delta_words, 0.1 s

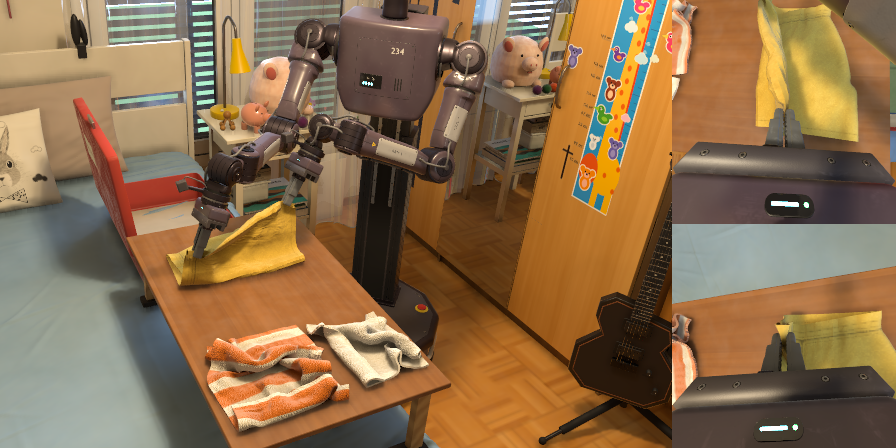R -274 895 1409, -28 89 -36, -46 20 86, 6. L -72 841 1597, -40 83 -40, -47 19 86, 3. Base. Camera 1751, 3 49 87, 100 -6 0

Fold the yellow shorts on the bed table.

R right 1 near 3 tipaway 0 open 1 L right 0 close 2 B498498500
